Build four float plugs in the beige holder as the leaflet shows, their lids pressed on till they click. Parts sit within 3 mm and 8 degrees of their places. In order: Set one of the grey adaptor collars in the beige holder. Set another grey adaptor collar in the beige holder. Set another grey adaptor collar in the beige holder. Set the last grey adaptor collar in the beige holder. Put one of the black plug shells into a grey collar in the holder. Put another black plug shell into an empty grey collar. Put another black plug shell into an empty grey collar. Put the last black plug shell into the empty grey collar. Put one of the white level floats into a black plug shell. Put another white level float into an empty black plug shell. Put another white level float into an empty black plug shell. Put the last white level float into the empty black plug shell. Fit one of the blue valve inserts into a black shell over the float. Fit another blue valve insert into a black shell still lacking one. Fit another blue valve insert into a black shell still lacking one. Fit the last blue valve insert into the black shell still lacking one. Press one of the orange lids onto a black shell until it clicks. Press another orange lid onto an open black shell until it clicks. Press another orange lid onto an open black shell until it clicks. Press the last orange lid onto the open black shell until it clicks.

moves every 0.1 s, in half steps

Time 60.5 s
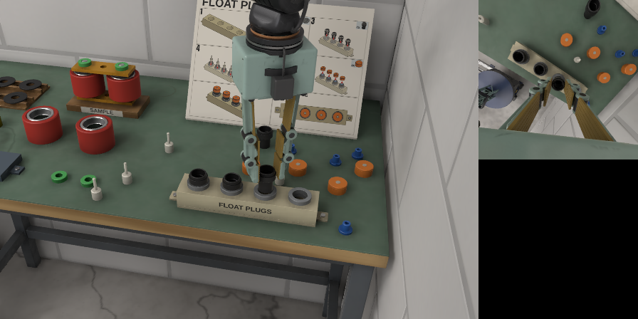C535 R511639441500600500597500525035e448474383

R500510500
R500512500
R500512500
R500512500
R500510500
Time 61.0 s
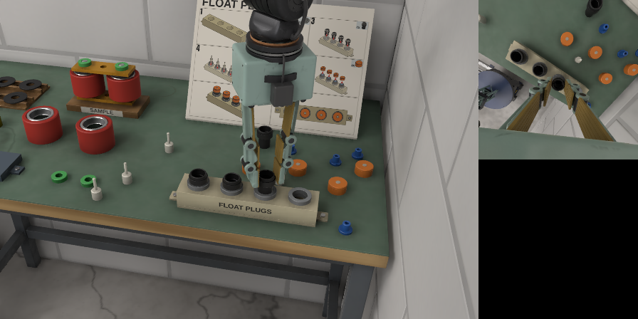C535 R511642441500600500597500525035e449475384

R500510500
R500510500
R500510500
R500510500
R500510500
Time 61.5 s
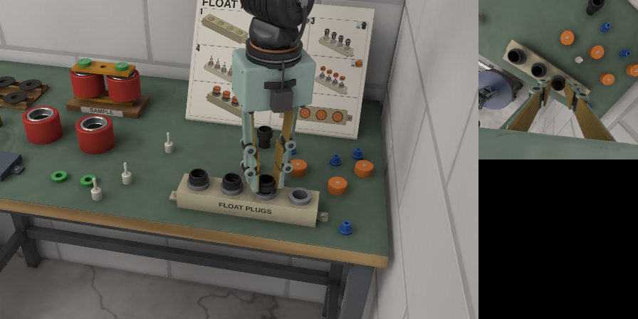C535 R511645441500600500597500525035e450477385

R500508500
R499506499
R499504499500500500510
R500502500
hold
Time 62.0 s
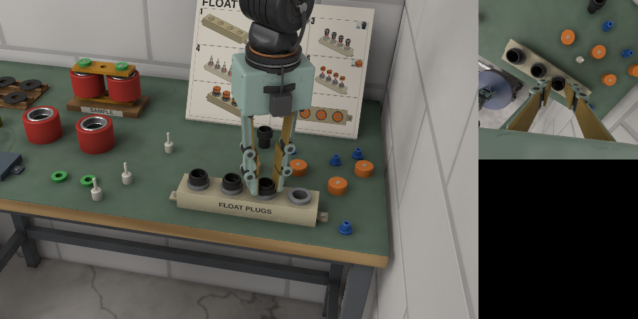C535 R511647441500600500597500525037e450477386

hold
hold
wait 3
R500484500
R500468506
R499458527
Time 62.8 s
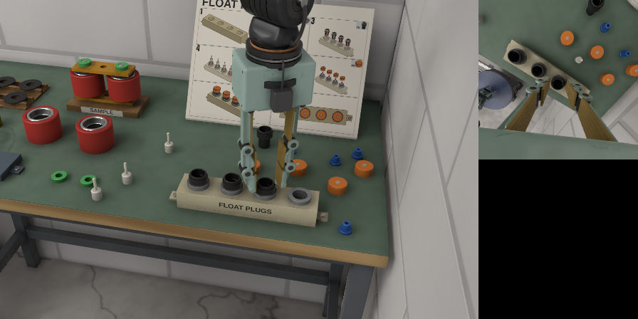C535 R511645441500600500597500525046e449476385

R501462554500500500504
R502474576
R502484585
R504494589
R504498592
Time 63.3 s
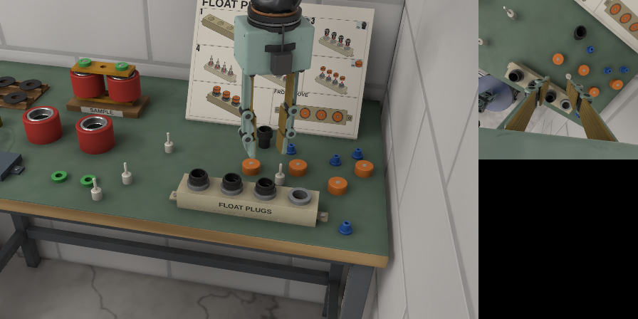C535 R512637460500600499597500525050e447481393

R504502592
R502504590
R504508589
R504512589
R502518588
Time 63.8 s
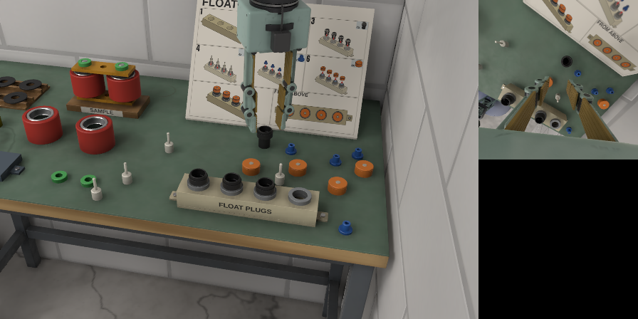C535 R513637481500600499597501525050e447495406

R502522579
R502526559
R502530538
R502524516
R502514504
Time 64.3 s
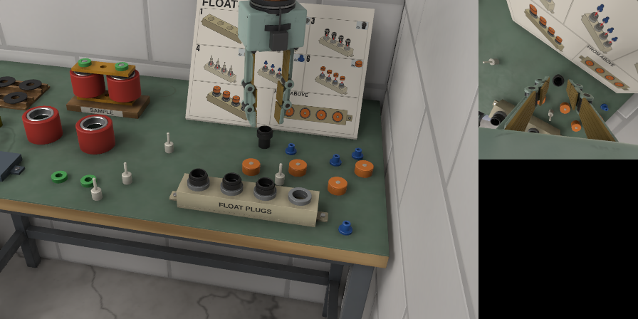C535 R513644497500600499597501525050e448507415

hold
hold
hold
R500500500
R500502500
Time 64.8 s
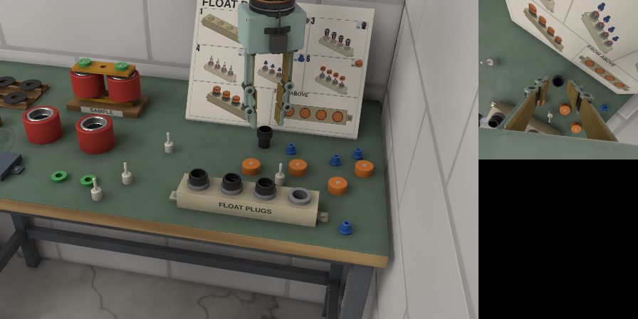C535 R513645497500600500597500525050e448506415

R500514500
R500526500
R500534500
R500530500
R500520500
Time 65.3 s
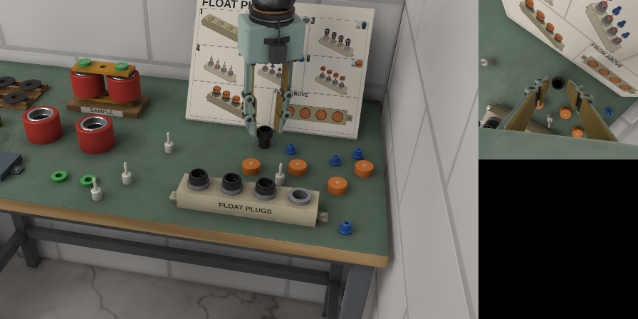C535 R513651497500600500597500525050e449510416

R500512500
hold
hold
hold
R500500500500500500478
R500500500
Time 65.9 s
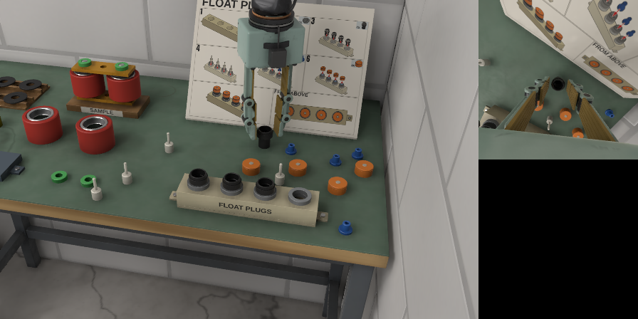C535 R513652497500600500597500525050e449510416

hold
hold
hold
hold
R500498500
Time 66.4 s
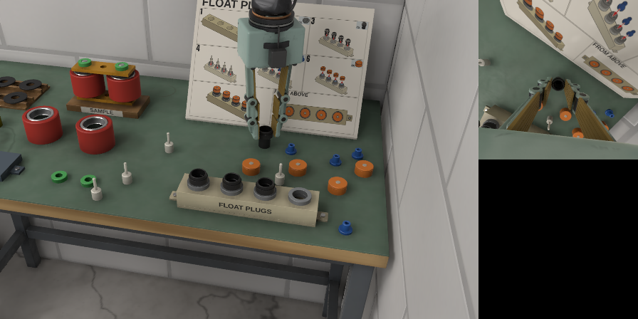C535 R513652497500600500597500525036e449510416

R500486497
R501472493
R506458473
R513454452
R518452429
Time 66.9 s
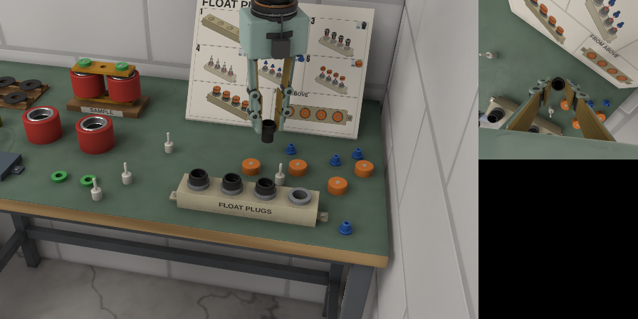C535 R515643490501600501597499525036e448503412

R522454416
R523464406
R524470402
R524476402
R524480402
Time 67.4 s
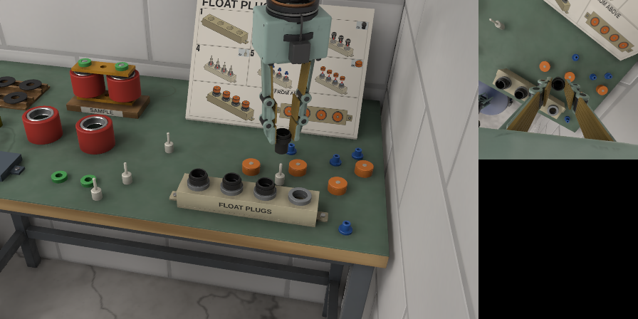C535 R520635468501600502597499525036e450486396

R526486400
R526490400
R524498407
R522506419
R515514440
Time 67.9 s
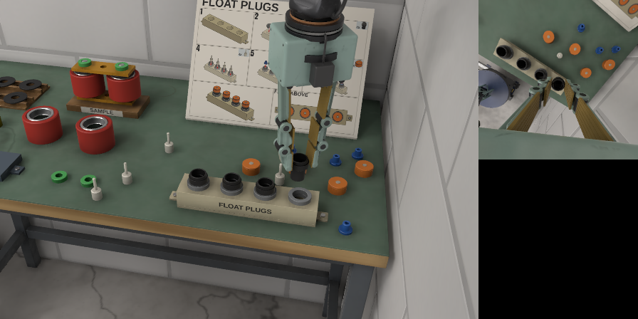C535 R526634441500600502597500525036e454478382

R509520462
R505518483
R503514494
hold
R499502501
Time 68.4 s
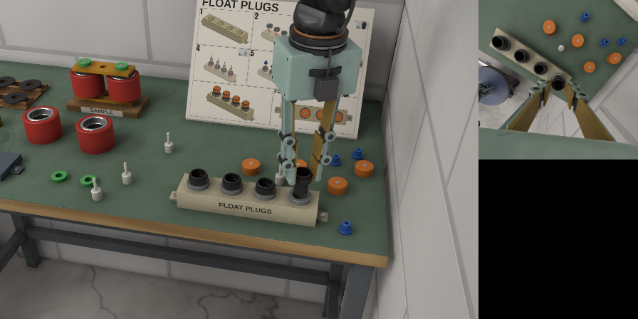C535 R527638438500600500597500525036e456478380

hold
hold
hold
R500502500
R500506500
R500510500
